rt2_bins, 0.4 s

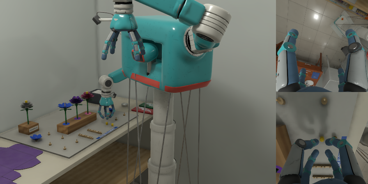R 58 -458 865, 0 -2 -100, 34 94 -1, 26, tips 0 -19 123, 19 0 123, 0 20 123, -20 0 123. L 424 313 1394, 0 0 -100, 0 -100 0, 126, tips 0 73 123, 73 0 123, 0 -73 123, -73 0 123. Base. Camera 1009 1225 1590, -55 -78 -29, -82 57 0

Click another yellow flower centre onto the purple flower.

0 128 128 103 128 128 128 203 128 128 128 128 128 128 128 128 128 128 128 128 128 128 128 128 128 128 0 128 128 128 128 128 128 128 128 128 128 128 128 128 128 128
